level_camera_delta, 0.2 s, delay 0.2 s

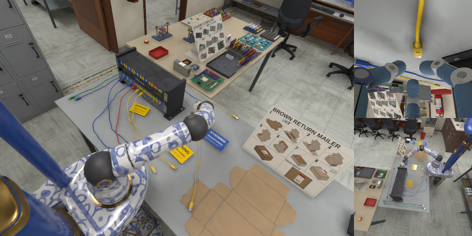R 200 893 824, -5 76 64, -90 -32 30, 22, tips 0 -19 147, 16 9 146, -16 9 146. Base. Camera 944, 6 77 64, 100 -8 0

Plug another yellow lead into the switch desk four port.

R491523511500495500500t500500500i500500500m500500500 B500500500
